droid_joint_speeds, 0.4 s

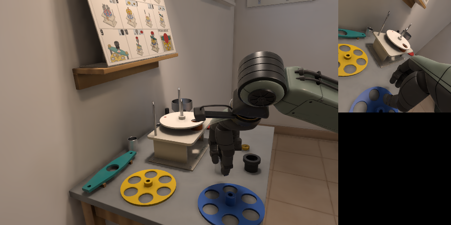R joints -12 -4 117 -40 -108 76, 461 -50 95, 2 -1 -100, 20 -98 1, 30, tips 19 31 148, 30 81 150, 8 80 150, -14 48 80. Torso joints 657. Camera 500 439 397, 17 -93 -32, -99 -15 -6

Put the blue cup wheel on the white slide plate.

[-0.21, -0.09, -0.10, 0.02, 0.06, 0.20, 0.74, 0.000, 0.000, 0.000, 0.000, 0.000, 0.000, 0.000, 0.000, 0.000, 0.000, 0.000, 0.000, 0.000]
